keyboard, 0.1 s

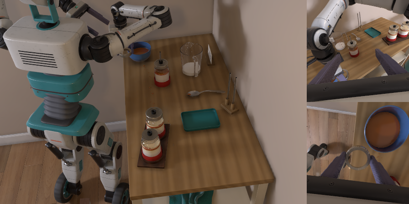R -240 1047 1572, 0 100 0, 100 0 8, 71. L -325 838 1484, 80 50 -32, -38 1 -93, 104. Base. Camera 1163, -5 67 74, 100 8 0

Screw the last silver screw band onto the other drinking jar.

R> a10 r14 w16 q2 x10
